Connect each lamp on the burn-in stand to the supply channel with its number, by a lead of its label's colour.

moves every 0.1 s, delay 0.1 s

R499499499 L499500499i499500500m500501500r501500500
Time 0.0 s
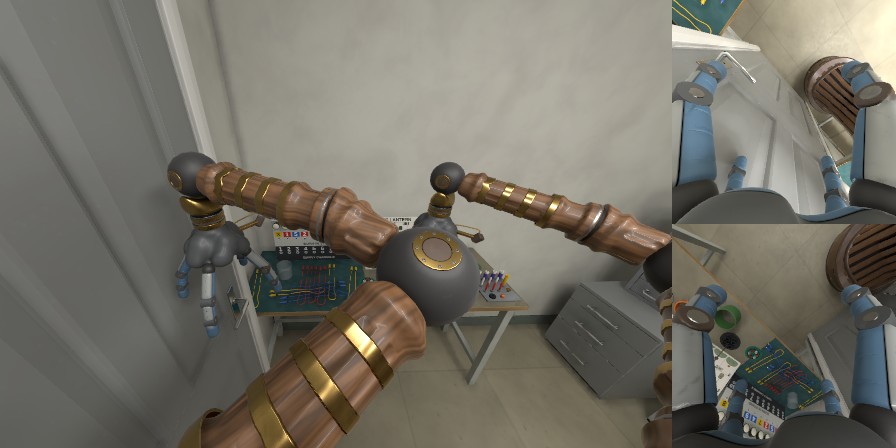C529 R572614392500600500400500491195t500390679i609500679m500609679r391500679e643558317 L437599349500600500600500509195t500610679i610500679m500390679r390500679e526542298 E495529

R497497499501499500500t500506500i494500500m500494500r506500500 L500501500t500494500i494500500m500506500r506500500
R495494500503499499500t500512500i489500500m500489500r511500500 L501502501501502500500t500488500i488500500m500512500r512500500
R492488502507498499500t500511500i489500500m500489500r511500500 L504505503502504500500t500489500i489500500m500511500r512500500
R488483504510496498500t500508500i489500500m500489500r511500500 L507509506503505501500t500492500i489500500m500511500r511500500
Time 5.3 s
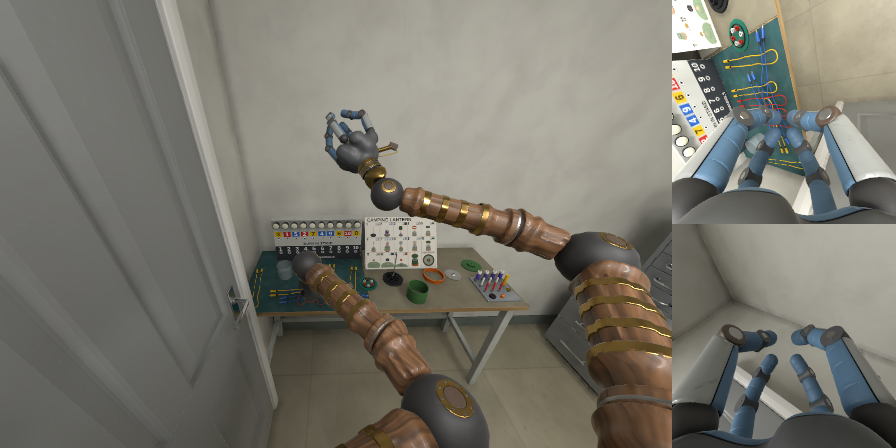C529 R502514433457448574430571508035t500472679i528500679m500527678r473500678e624565335 L488660406511586549554536424019t500519679i519500679m500481679r481500678e537595283 E495529

L499499499e488538498
R498499498 Le486537500
Le485536500
Le483535500
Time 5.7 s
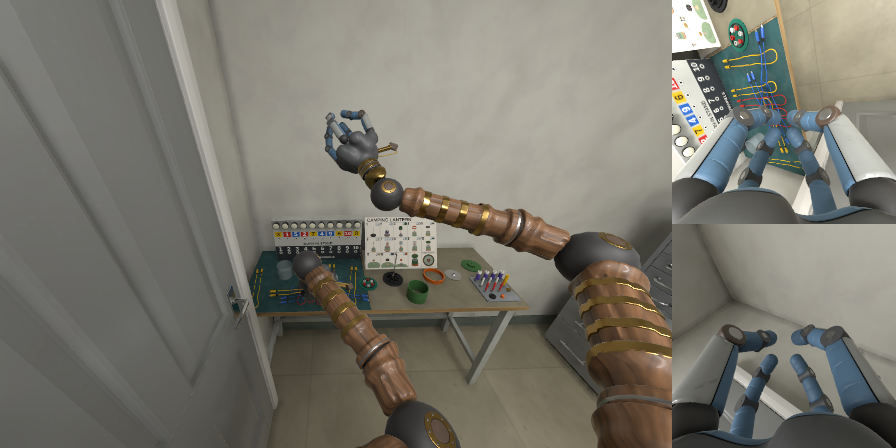C529 R502514433457448574430571508035t500472679i528500679m500527678r473500678e624565335 L488659406511586549554536424019t500519679i519500679m500481679r481500678e533612282 E495529

Le481534501
Le480533502
Le479531502
Le478529503
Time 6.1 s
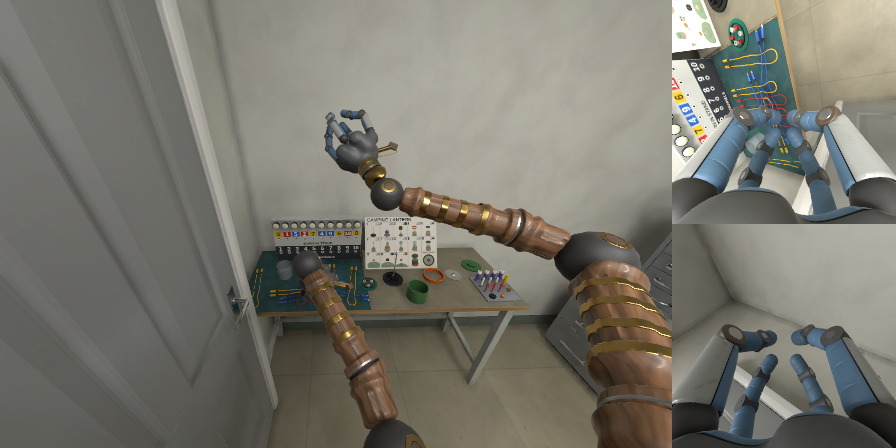C529 R502514433457448574430571508035t500472679i528500679m500527678r473500678e624565335 L488659406511586549554536424019t500519679i519500679m500481679r481500678e525627281 E495529

Le477527503
Le476526504
Le475524504
Le475523505
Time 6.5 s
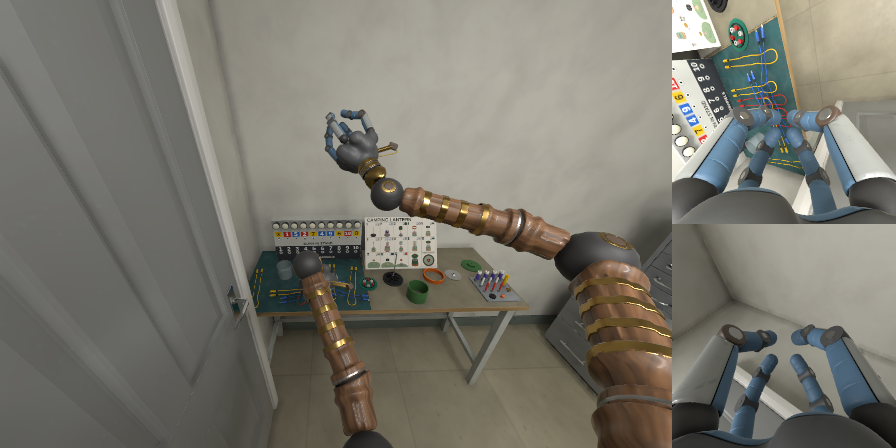C529 R502514433457448574430571508035t500472679i528500679m500527678r473500678e624565335 L488660406511586549554537424019t500519679i519500679m500481679r481500678e515639282 E495529

L499499499e475521505
Le475519505
Le475517506
Le475516506
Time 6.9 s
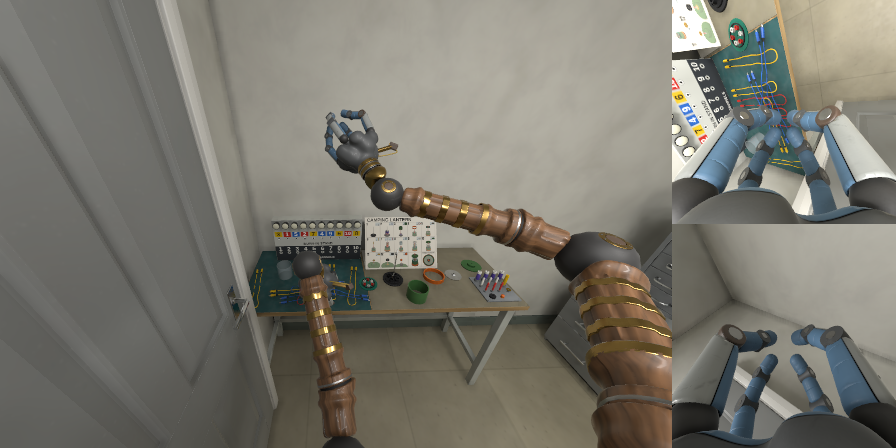C529 R502514433457448574430571508035t500472679i528500679m500527678r473500678e624566335 L488660406511586549554537424019t500519679i519500679m500481679r481500678e504649283 E495529

Le476514506
Le476512506
Le476511506
Le477510506
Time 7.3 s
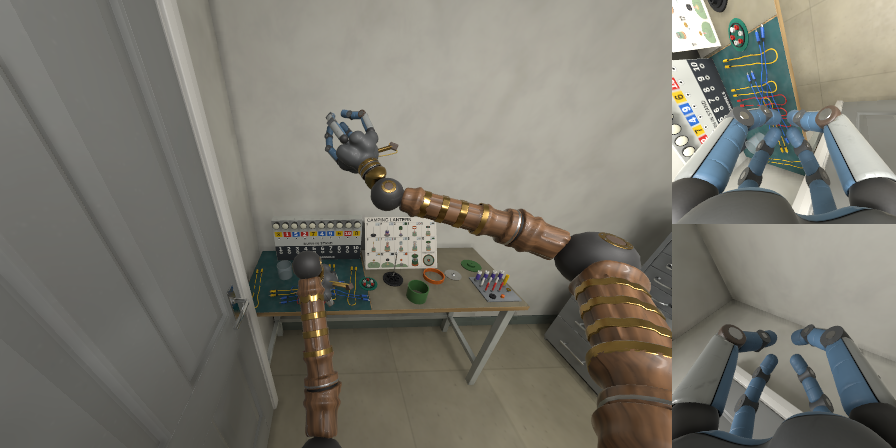C529 R502514433457448574430571508035t500472679i528500679m500527678r473500678e624566335 L488660406511586549554537424019t500519679i519500679m500481679r481500678e494656285 E495529

Le477509506
Le477508507
Le478507507
Le479506506
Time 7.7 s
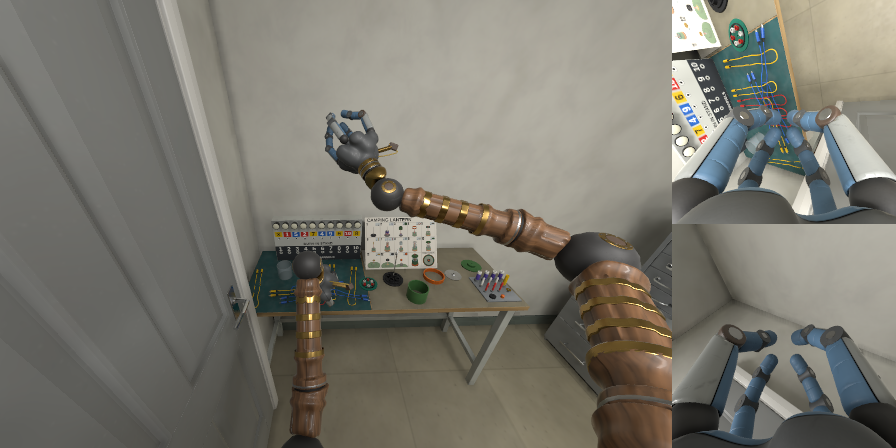C529 R502514433457448574430571508035t500472679i528500679m500527678r473500678e624566335 L488660406511586549554537424019t500519679i519500679m500481679r481500678e483660287 E495529

Le480505506
Le480505506
Le484503506
hold
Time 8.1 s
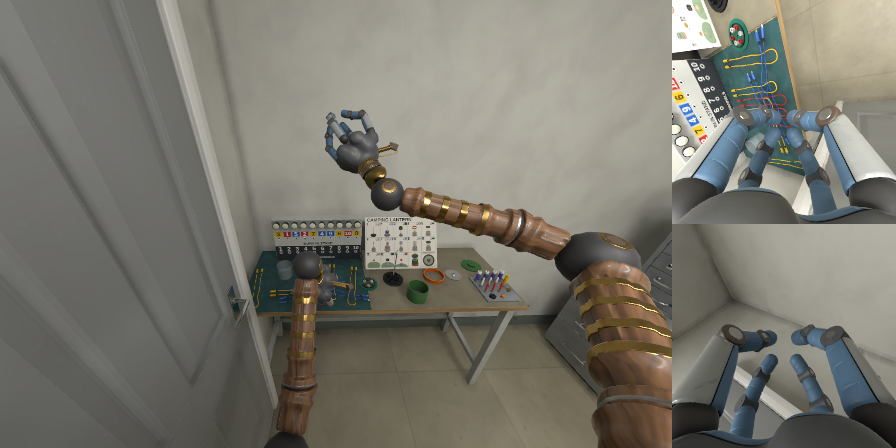C529 R502514433457448574430571508035t500472679i528500679m500527678r473500678e624566335 L488660406511586549554537424019t500519679i519500679m500481679r481500678e474663289 E495529

hold
hold
Re497515503
Re494533505
